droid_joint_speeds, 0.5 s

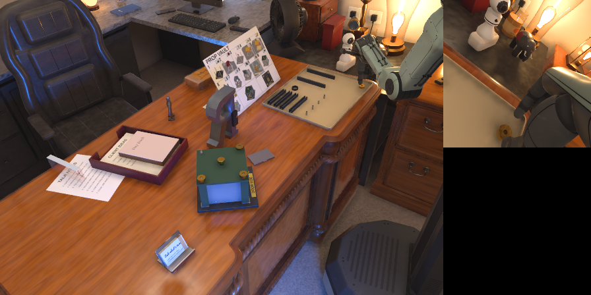R joints 62 19 77 -26 -69 46, 314 -575 58, 0 0 -100, -24 -97 0, 20, tips 20 29 149, 20 84 150, 8 52 86, -13 48 79. Torso joints 727. Base. Camera 243 1076 983, 36 -67 -65, -91 -41 -8

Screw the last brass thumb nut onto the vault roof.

[0.04, -0.03, 0.09, 0.12, 0.04, -0.26, 0.82, 0.000, 0.000, 0.000, 0.000, 0.000, 0.000, -0.002, 0.002, 0.006, 0.000, 0.000, 0.000, 0.000, 0.000, 0.000, 0.000]
